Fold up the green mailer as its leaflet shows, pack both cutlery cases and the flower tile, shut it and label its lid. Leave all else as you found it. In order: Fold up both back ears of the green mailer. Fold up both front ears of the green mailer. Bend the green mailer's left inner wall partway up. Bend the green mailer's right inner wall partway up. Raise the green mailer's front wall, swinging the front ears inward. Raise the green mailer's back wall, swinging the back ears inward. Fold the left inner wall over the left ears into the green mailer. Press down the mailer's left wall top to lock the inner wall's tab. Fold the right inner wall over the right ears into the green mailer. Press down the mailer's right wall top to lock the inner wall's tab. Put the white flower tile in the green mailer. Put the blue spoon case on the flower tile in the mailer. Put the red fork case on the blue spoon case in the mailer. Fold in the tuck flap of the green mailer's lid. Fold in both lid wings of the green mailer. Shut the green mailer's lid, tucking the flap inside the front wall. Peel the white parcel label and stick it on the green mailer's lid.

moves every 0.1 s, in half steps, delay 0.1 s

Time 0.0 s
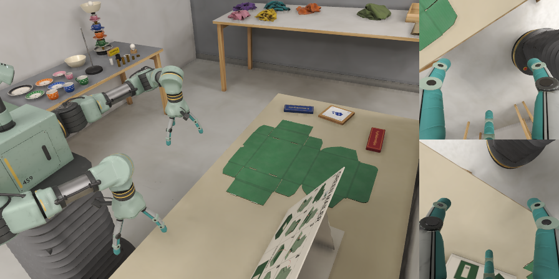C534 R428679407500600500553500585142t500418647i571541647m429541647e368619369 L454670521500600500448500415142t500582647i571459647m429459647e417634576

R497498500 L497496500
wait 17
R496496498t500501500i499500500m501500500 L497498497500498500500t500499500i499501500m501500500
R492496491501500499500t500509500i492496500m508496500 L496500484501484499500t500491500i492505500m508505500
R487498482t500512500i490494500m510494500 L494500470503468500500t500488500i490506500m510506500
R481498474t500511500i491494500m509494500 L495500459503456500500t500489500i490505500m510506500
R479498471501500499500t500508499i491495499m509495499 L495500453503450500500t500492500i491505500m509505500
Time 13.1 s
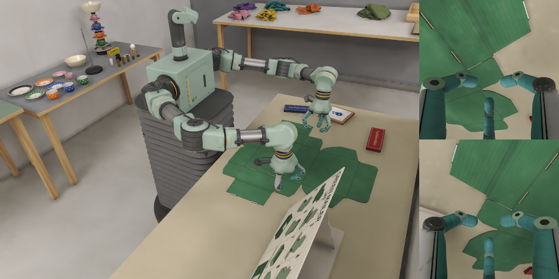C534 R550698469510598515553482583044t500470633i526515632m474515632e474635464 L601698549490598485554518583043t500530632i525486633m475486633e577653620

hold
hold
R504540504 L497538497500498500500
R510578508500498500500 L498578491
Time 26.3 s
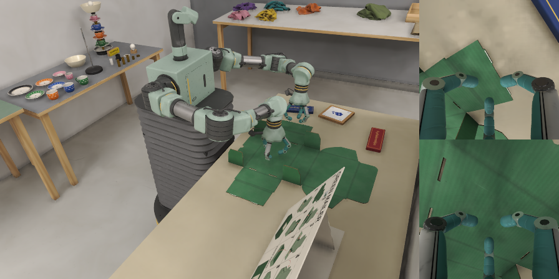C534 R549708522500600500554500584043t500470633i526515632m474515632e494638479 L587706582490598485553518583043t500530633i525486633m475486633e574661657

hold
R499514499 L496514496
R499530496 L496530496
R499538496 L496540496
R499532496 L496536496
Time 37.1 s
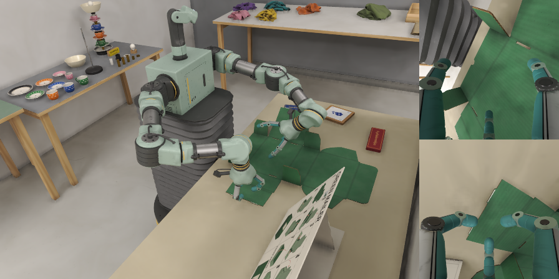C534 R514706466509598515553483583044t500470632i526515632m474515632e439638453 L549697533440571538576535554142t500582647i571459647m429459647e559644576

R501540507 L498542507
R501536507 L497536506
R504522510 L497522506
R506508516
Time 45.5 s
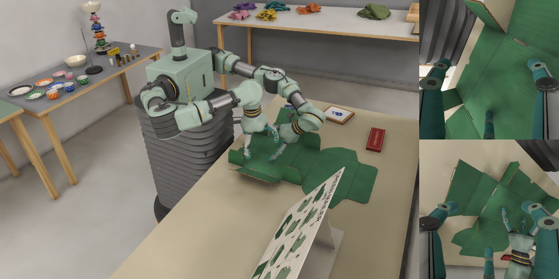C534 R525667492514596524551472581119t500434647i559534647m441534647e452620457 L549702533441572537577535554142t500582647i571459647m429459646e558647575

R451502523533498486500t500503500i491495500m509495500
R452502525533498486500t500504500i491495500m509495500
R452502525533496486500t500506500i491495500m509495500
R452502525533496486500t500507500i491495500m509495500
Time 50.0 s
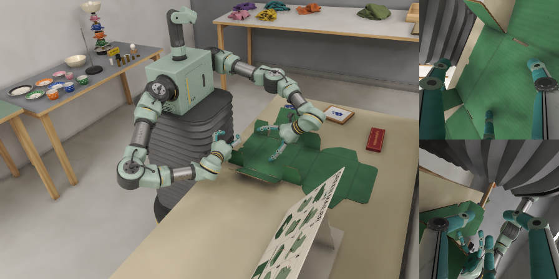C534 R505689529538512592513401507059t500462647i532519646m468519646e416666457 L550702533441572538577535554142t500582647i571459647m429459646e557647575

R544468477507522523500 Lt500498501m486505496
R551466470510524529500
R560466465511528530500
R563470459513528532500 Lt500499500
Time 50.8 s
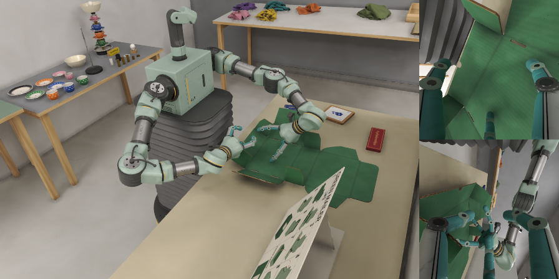C534 R522680517558516580544412485058t500463646i532519646m468519646e420660455 L550702533441572536577536553142t500580647i571459647m425459646e558647576

R563504459516512526500 Lt500503499m494504497
R560512462514506525500 Lm495504498
R558518466514502525500 Lm496504499
R554522467515500522500t500497501 Lm497504499
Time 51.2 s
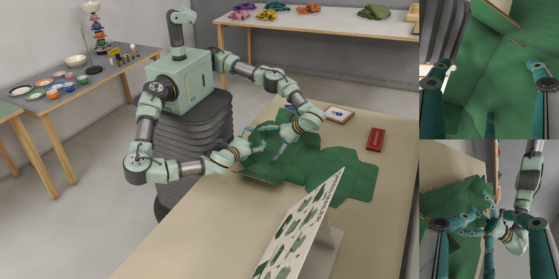C534 R530680512560518578555420476057t500465646i532519646m468519646e428658454 L550702533441572536577535554142t500580647i571459647m425459645e558647575

R548526473513500518500t500496501 Lt500502500m498504500
R541526476511500515500t500495501
R532526482508500509500 Lm499504501
R522522488t500494500 Lm500505501
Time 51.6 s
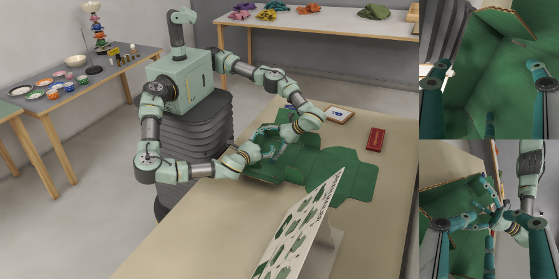C534 R537682507557519580564429471057t500465647i532519646m468519646e435658454 L550702533441572536577535554142t500580647i571459647m425459645e558647575

R514518495 Lm500505501
Rt500494500 Lt500503499m501505502
Rt500493500
Lt500504498m502506502
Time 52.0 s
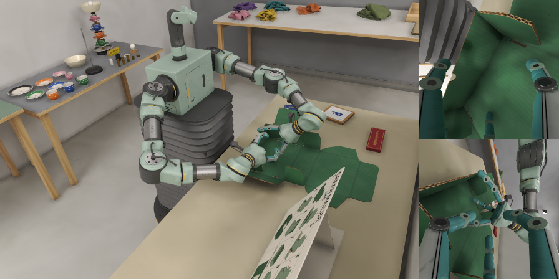C534 R540683505557520580566431470058t500464647i532519646m468519646e438659455 L550702533441572536576535554142t500580648i571459647m426458646e558647575

hold
Rt500494500 Lm503506502
R500514503500500497500t500494500
R503516500500500500500 Lt500504499m504506503
R507518499t500493500
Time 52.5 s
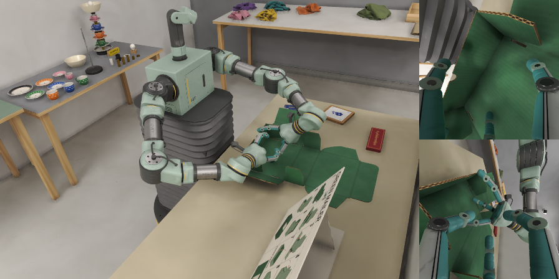C534 R540684505557521580567432470058t500463646i532519646m468519646e438659455 L550702533441572536576535555142t500580647i571459647m426459646e558647576

R510520496 Lm505506503
R510518499
R506518500 Lm506506503
Rt500495500
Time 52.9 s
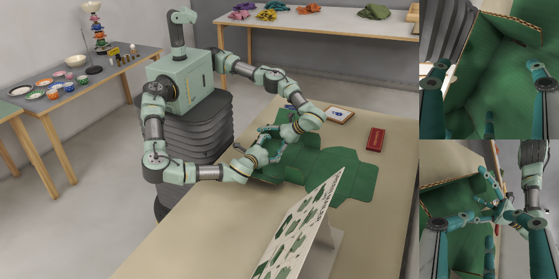C534 R542685504556521580567432470059t500461646i532519646m468519646e440659455 L550702533441572536576535555142t500580647i571459647m428458646e558647575

Lm505507503
Rt500496500 Lt500505498
hold
L495518513503502503500
L492520512496500493500
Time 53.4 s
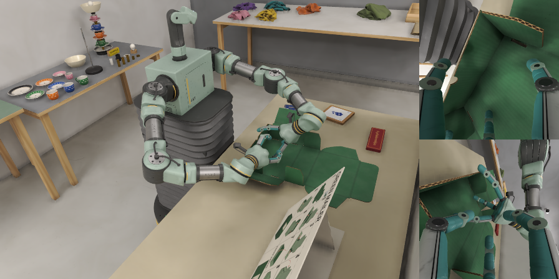C534 R542685504556521580568433470059t500461646i532519646m468519646e440659455 L550702533441572536576535554142t500581647i571459647m429459647e558647575

Rt500497500 L488522514487496480500m504507502
L485526516482496468500t500505498
L484528518476496462500m503507501
L484530518475498461500m502507501e538542571
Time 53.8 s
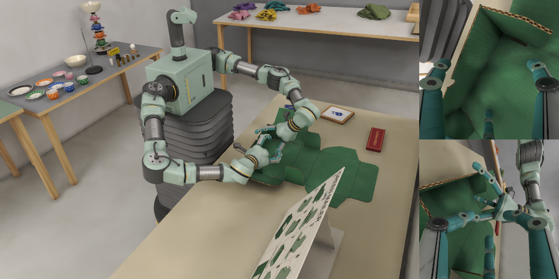C534 R542685504556521580567432470059t500462646i532519646m468519646e440659455 L548704533456585527581526552142t500582647i571459647m431458647e565649586

Rt500496501 L484530518475498461500e530542565
Rt500496501 L487528515478498466500m501507502e519542548
L491526514483498472500m501507502
L492524512485498478500t500503499m500507502
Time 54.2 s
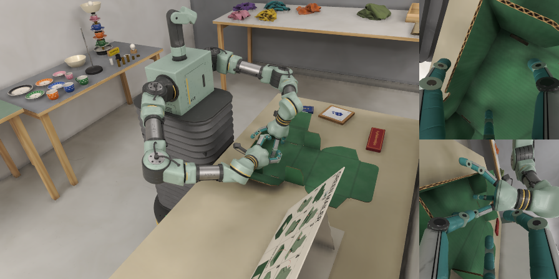C534 R542685504556521580567432470059t500462647i532519646m468519646e440659455 L546706534475596515585515550142t500583646i571459647m431459647e569654595

L494524511488498478500t500502499
L492528512486498475500
R498506504 L492528512483498469500t500501500m500506501
R498476504t500497499 L494526511488498475500t500499500m500506501
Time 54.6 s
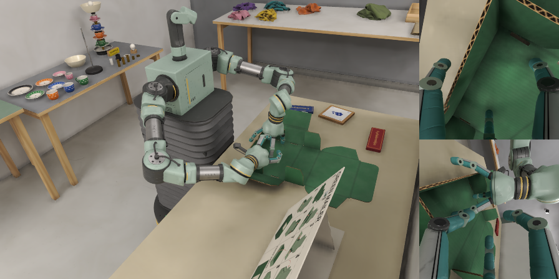C534 R542685504556521580567432470059t500462647i532519646m468519646e440659455 L545708535490599505587506548142t500584646i571459647m430460647e571656599

R501440501504502499500 Lt500498501
R512428495511504506500 L501516507500498497500m500505501
R525440488519506518500t500501500 Lt500497501
R535466482526508525500t500502500 Lt500497502
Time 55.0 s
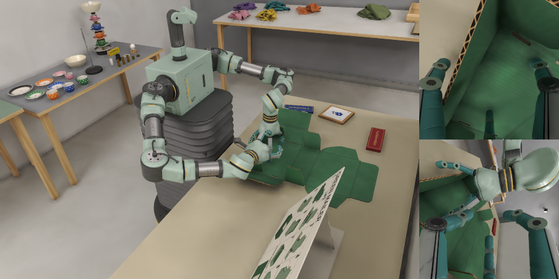C534 R544676503557519580570437465060t500460646i532519646m468519646e440655454 L545709535495600502588503548142t500584645i572459646m429460647e571657600

R542484478530510533500t500503500 Lt500496502
R544490477531512534500 Lm501504501
R544492477532512535500 Lt500495502
R544492477531512534500 Lm501503501
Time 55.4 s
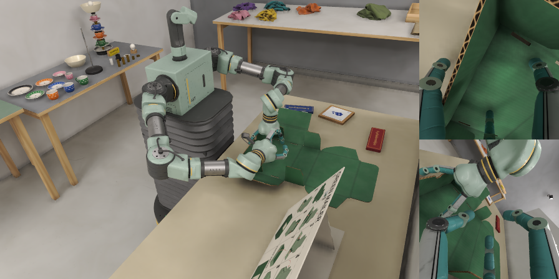C534 R551674499559516579577458452059t500462646i532519646m468519646e446654455 L545709535495600502588503548142t500584646i572459646m429460647e571657600

R544494477531512534500
R545494475531512534500 Lt500495502i498501501
R546494477532512535500 Lm501503501
R545494475532512535500 Lt500495502
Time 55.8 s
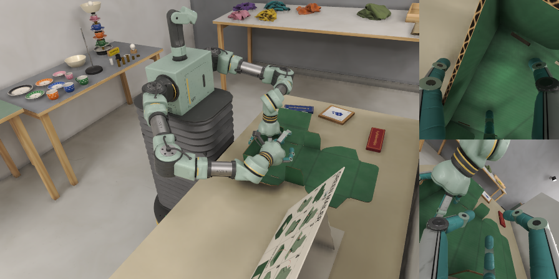C534 R557673495560514579579480443059t500462646i532519646m468519646e452653456 L545709535496600502588503548142t500584646i572459646m429460647e571656600

R545494478532512535500 Lt500494502
R544492477532512535500 Lm501503501
R544492477531514534500
R544492477531512534500
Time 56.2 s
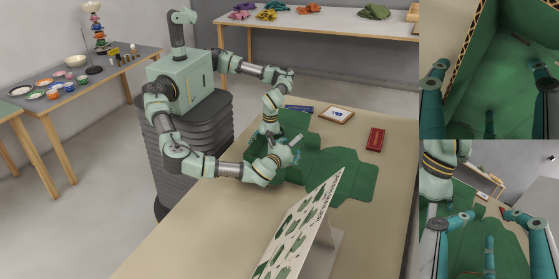C534 R564672491563512577577506436059t500462646i532519646m468519646e459652458 L545709535496600502588503548142t500583646i572458646m429459647e571656600

R545494475531512534500
R546496477531512534500 Lm501503501
R545500475531512534500e556484522 Lt500494502i498502501
R544522477524510529500
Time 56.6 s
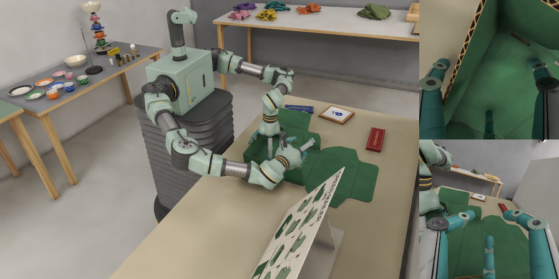C534 R571672486566510575569531435059t500462646i532519646m468519646e466651461 L545709535496600502588503548142t500583646i571459646m429459647e571656600

R544546477517508522500
R541566479 Lt500494503
R535574482 Lt500493503i498501501
R532574485
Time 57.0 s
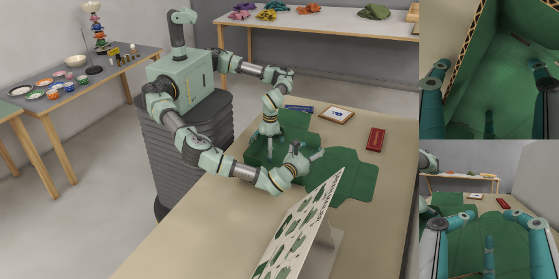C534 R578681482567511573564543436059t500462646i532519646m468519646e477654467 L545709535496600502588503548142t500583647i571459647m429459647e571656600

R519564491
R500546506
R481522515499498499500 Li499501501
R468502521497494497500 Lm502503501
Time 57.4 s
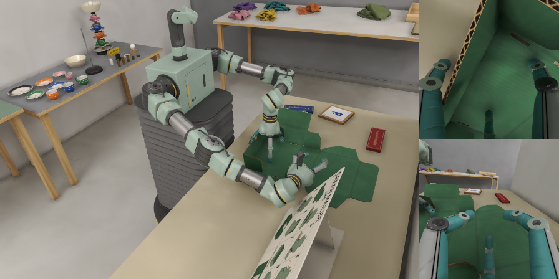C534 R579690482567511574564542436059t500462646i532519646m468519646e482660472 L545709535496600502588502548142t500583647i571459647m429459647e571656600

R464490522493486493500 Lt500494502
R463482525488476490500
R463478528482472484500
R458474531478472479500m498497500
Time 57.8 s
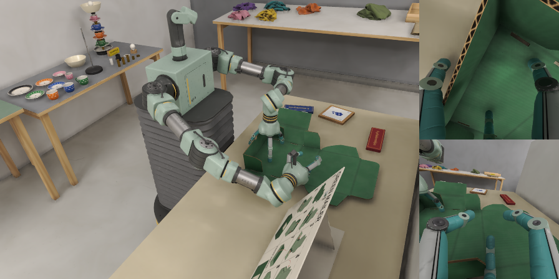C534 R573687485559512580574533441059t500462646i532519646m470522646e479658470 L545709535496600503588502548142t500582647i571459647m429458646e571656600

R450474534477476475500 Lm501504501
R445474534474480472500m497496500
R442476537475480469500m497495500 Li498502501
R440480535475482469500
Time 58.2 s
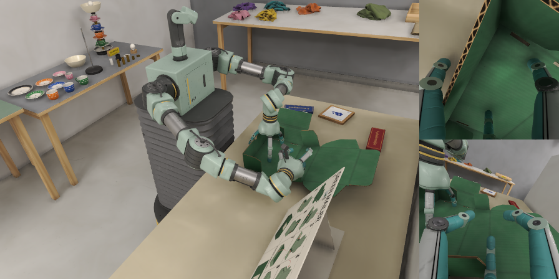C534 R566684490552515584583515446060t500462646i532519646m468523646e473655465 L545709535496600503588502548142t500582647i571460647m430458647e571656600

R439486537476480468500m498493500 Lt500495502i498501501m500505501
R437492535477482469500
R437498535479482468500m498492500 Li498500501
R440504535480488469500m497491500 Lm500505501
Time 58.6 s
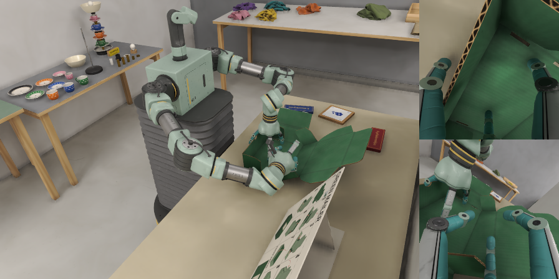C534 R556682495545518587589489456060t500462646i532519646m468521646e464652460 L545709535496600503588502548142t500582647i571460647m430458647e571656600

R443510536482492468500m497491500 Li498500501m499505501
R446514533483498469500m497491500 Lt500495501
R450518532483500472500 Li498499500m500505501
R453522529486500475500m495493500 Lt500496501m500505501
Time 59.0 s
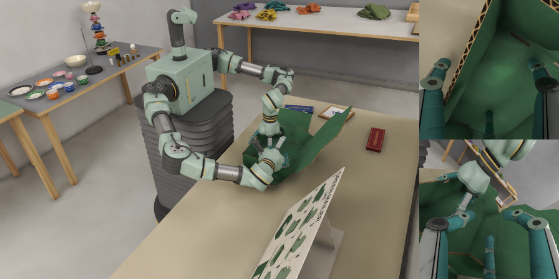C534 R549683499546519587587470460058t500462646i532519646m469518646e454653457 L545709535496600502588503547142t500582646i571459647m429459647e571656600

R458524528487500477500
R462524524490500480500
R466522522494500487500 Lt500495502
R469518523501500499500m494496500
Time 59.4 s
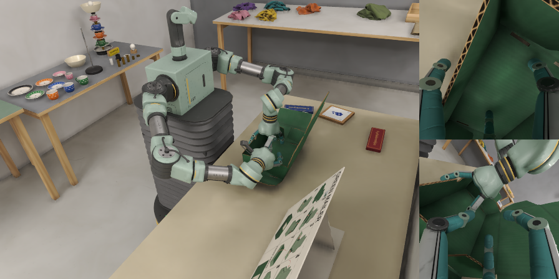C534 R542685503549520585582455463057t500462646i532519646m469516646e447655455 L545709535496600502588503547142t500583646i571459646m429459647e571656600

R472514523505500506500
R478514520505500506500m494498500
R484514515500500500500
R490514509496500493500m495499500
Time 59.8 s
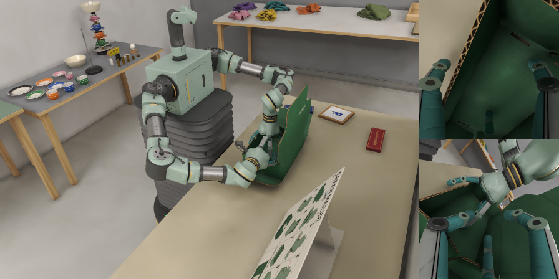C534 R539687506549520585582456463059t500462646i532519646m467517647e443655455 L545709535496600502588503547142t500583646i571459646m429459647e571656600

R493514507495500491500m495498500 Lt500494503i499501501
hold
Rm498499500
Rt500497500 Li499500501m501504501
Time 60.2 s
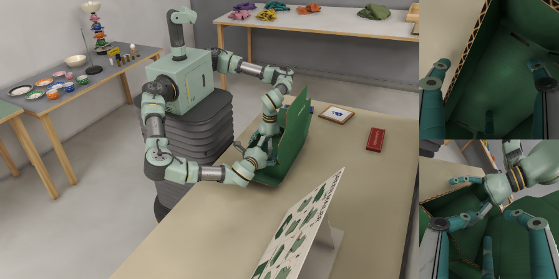C534 R539687506549520585581453465058t500465646i532519646m464517647e442656455 L545709535496600503588502548142t500582647i571459647m429459647e571656600

Rt500496500m500500501
Rt500495501
Rm500500501 Lt500495502
Rt500494501m501499500 Lt500495501
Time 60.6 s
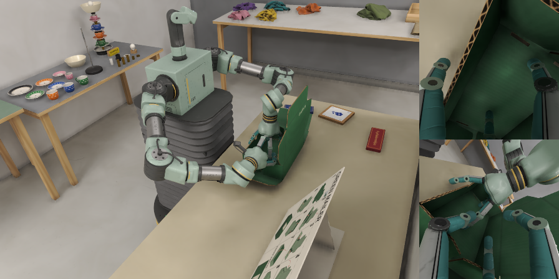C534 R539687506549521585581453465059t500464647i532519646m465519648e442655455 L545709535496600503588502548142t500582647i572459647m429459647e571656600

L501502504501496504500t500492500i499500500m506504500
Rt500495500m501499499 L500474506t500488500m511506500
L497442506501498501500t500487500
Rt500495500 L496414504t500489500m511506500
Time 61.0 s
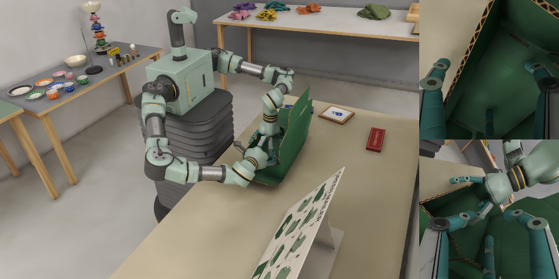C534 R539687506549521585581453465058t500463647i532519646m468519647e442655455 L545707536495600503587503549134t500572647i571459647m438465647e571655600

L496398504499500499500t500494500m510505500
L497400506t500495500m510506500
Rm498498499 L504406513496496498500t500496500m511506500
L516420526494492500500t500496500m511506500
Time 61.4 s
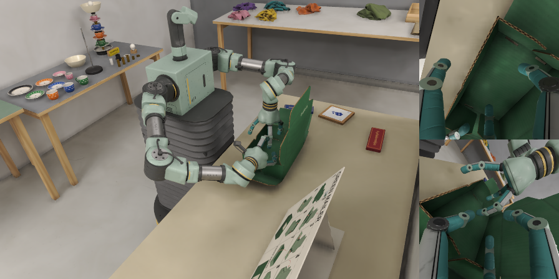C534 R539687506549521585581453465059t500462647i532519646m468519646e442655454 L545690537496600502587503549119t500563647i571459647m451472647e573644599

L531436542493484504500t500496500m511506500
Rm497498500 L546450556490478507500t500495500m511506500
L558462566490472509500t500495500m510506500
L563468572490470509500t500495500m509505500
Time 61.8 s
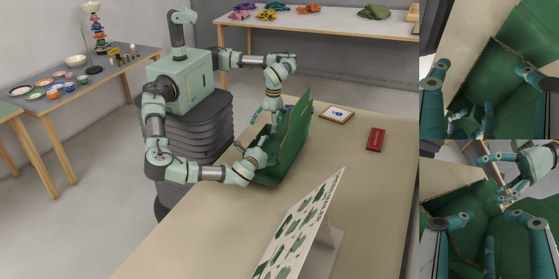C534 R539687506549521585581453465059t500462647i532519646m468519646e442655454 L552682545493600496580508559106t500558647i571459647m463479647e576640610

Rm497498501 L563470575490468509500t500495500m504503500
L563472575490468509500t500495500m503502500
L563472575490468509500t500495500
L563472575490468509500t500495500
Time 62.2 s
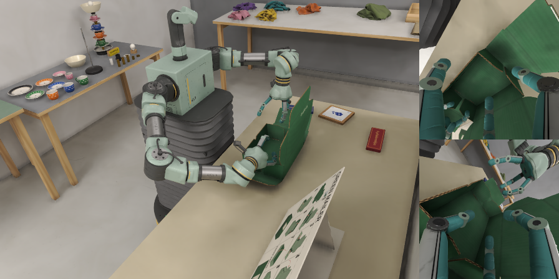C534 R539687506549521585581453465060t500462647i532519646m467519647e442655454 L562677556489599488568516571099t500552647i571459647m467481647e579642626

Rt500497500m498497500 L563472575488470508500t500495500
L563474575487470509500t500495500
L562480574485474511500t500496500e493518593
L563490572482478513500t500491500e487532593
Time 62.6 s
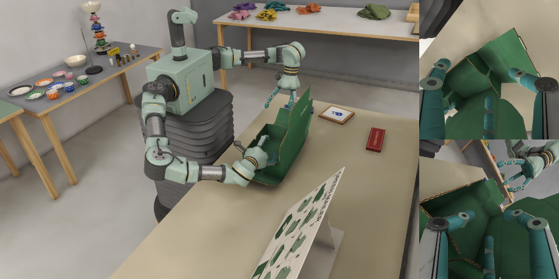C534 R539687506549521585581453465059t500462647i532519646m467519647e442655454 L572674568486597479555525580095t500546647i571459647m467481647e579643643

L562502571481484515500t500492499i487508504m511506497e483536591
L563514569477490516500t500499500i499501500m501500500
Rt500497500 L562522568472496517500t500497500i493504499m499499500
L562528568471498518500i495503497m495497501
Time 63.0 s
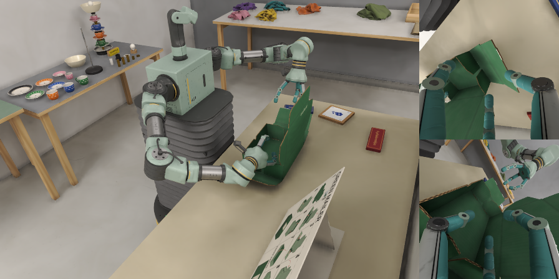C534 R539687506549521585581453465059t500462647i532519646m467519647e442655454 L581675577480593468548538579085t500541647i565462648m470483646e576649658

L561532567471500518500i493504499
Rt500497500 L557536562472500517500t500498500i491505499
L547544552471500516500i490506500
L532558535474500513500i490506500
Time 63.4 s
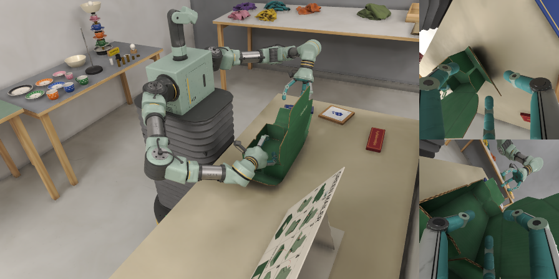C534 R539687506549521585581453465059t500462646i532519646m467519647e442655454 L591682587470582452543557570075t500538647i553470647m468481646e571655669

L518574519477500513500i489506500
L505586506480500513500i490506500
L499590496481500512500i490506500
L493580490483500511500i490506500
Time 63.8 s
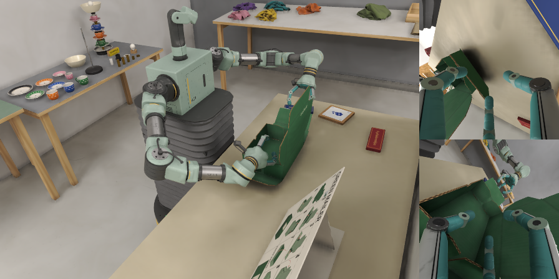C534 R539687506549521585581453465059t500462646i532519646m467519647e442655454 L593693588465575444539566564067t500538647i543476647m468481646e567663673

Rm499498499 L489564485483498511500t500499500i492504500m501501500
L484542479478498512500t500487496i485508497m516509495
L481522474474498516500t500501500i499501500m499500500
Rm498499500 L482504471467500520500t500503501i499501501m497498501
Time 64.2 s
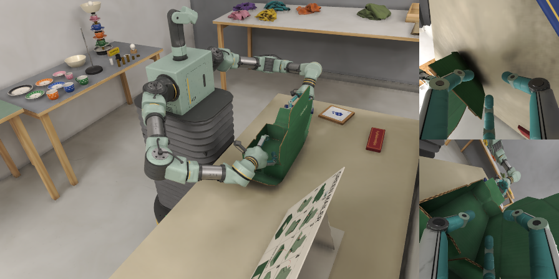C534 R539687506549521585581453465058t500462646i532519646m468518646e442655454 L591702585461566435534575556047t500531645i530482645m476486644e565670673

L482490471462500524500t500507502i502499501
Rm498499501 L482482471459500524500
L479474468458500525500
Rt500497501m498499501 L476466465459500524500
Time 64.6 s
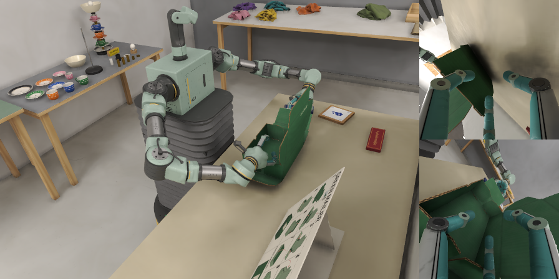C534 R539687506549521585581453465059t500462646i532519646m467519647e442655454 L588699580453545424523589538059t500537647i533481646m468481647e562677672

L472458458464500522500
L468452450474500516500
L464450446
L462450440500500500500
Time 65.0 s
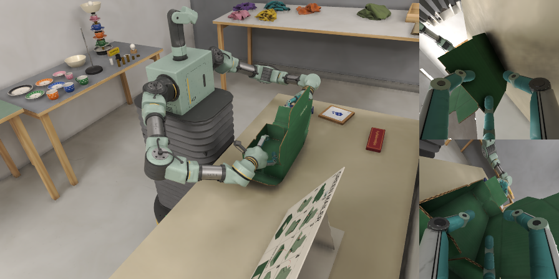C534 R539687506549521585581453465059t500462647i532519646m467519647e442655454 L583692573450527418514596523059t500537647i533481646m468481647e561682669

L459452437510500493500e514498468
L456458431517500489500m499500500
Rt500497499m498498499 L455470430517500489500
L455484430
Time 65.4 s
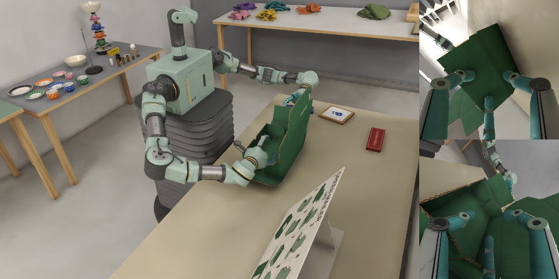C534 R539687506549521585581453465059t500463647i532519646m468519647e442655455 L576686562451536420518593530059t500537647i532481646m468482647e563682664

Rt500497499 L458498436507500496500m499499500
Rt500497500 L466506447506500495500
Rm498499500 L471512456509500495500
L476512462513500491500
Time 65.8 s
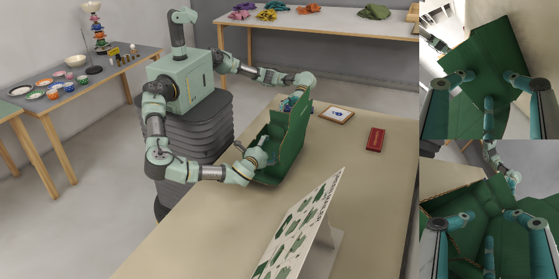C534 R539687506549521585581453465058t500463646i532519646m468519646e442655455 L571687553452540422521592534060t500537647i532481646m467480646e565683658

L479510465520500487500
L482508471531500480500m500501500
L486510475541500476500
Rt500496501m497499501 L487512480544500474500
